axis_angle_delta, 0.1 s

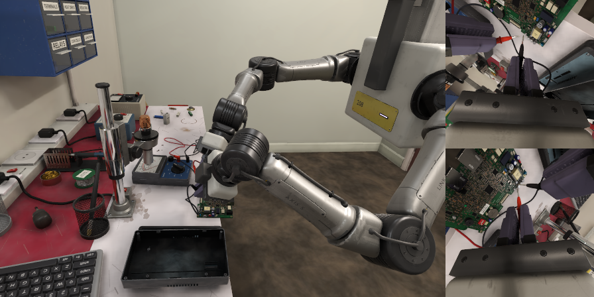R 633 182 69, 39 49 -78, 36 69 62, 7. L 640 253 78, 40 -47 -79, 4 87 -49, 7. Base. Camera 671 746 438, -13 -88 -45, -99 12 5

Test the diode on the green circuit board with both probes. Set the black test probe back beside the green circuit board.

right position: -0.1 -0.8 0.8; rotation: 0.52 0.53 -0.67 7.1; gripper: 0.0
left position: 0.2 0.9 0.7; rotation: -0.36 0.65 0.67 8.3; gripper: 0.0
base: 0.0 0.0 0.0
